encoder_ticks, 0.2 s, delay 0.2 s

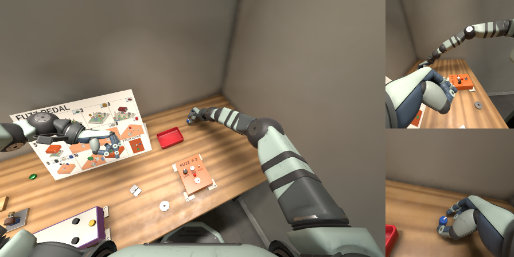R joints 89 0 35 44 -1 -8 -2, 689 21 23, -2 56 -83, 100 3 0, 18, tips 12 18 104, 13 61 105, 5 36 61, -8 34 55. L joints 154 40 -24 112 -47 -57 -32, 350 242 230, -55 -51 -66, -67 75 -2, 0, tips 18 -37 67, 15 -40 104, 5 -36 62, -9 -34 56. Torso joints 739. Base. Head 0 52. Camera 131 2 645, 62 0 -79, 0 -100 0
3058,2050,2441,2554,2034,1952,2029,18,12,18,104,13,61,105,5,36,61,-8,34,55,3798,2501,1780,3320,1518,1401,1680,0,18,-37,67,15,-40,104,5,-36,62,-9,-34,56,739,0,0,2048,2048,2634

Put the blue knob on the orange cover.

3039,2040,2440,2529,2033,1950,2029,19,13,17,105,13,61,106,5,36,62,-8,33,56,3798,2501,1780,3320,1518,1401,1680,0,18,-37,67,15,-40,104,5,-36,62,-9,-34,56,739,0,0,2048,2047,2634
